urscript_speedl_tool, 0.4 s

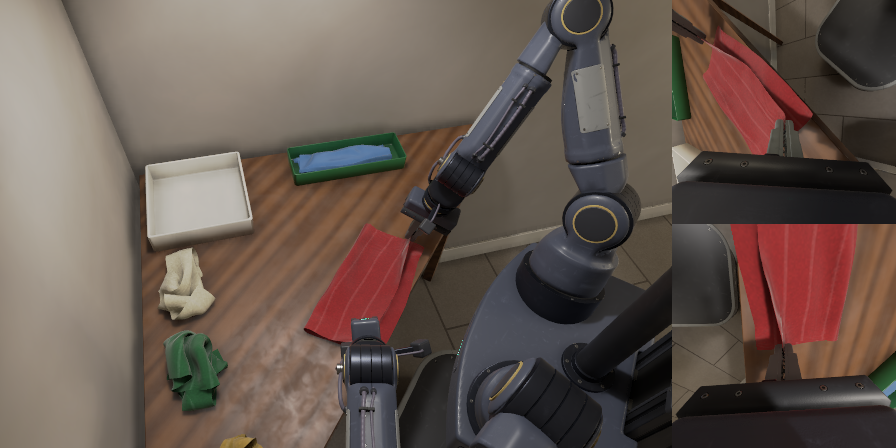R 205 849 647, -24 97 9, -90 -26 36, 2. L 90 848 387, 6 82 57, 11 56 -82, 2. Base. Camera 889, 3 78 62, 100 -4 0

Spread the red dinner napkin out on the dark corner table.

speedl(in_tool([0.006, -0.041, 0.030, 0.00, 0.00, -0.05]), a=5) # right
rq_move(247) # right
speedl(in_tool([0.028, 0.042, 0.027, 0.01, -0.02, 0.37]), a=5) # left
rq_move(247) # left
set_base([0.000, 0.000, 0.000])
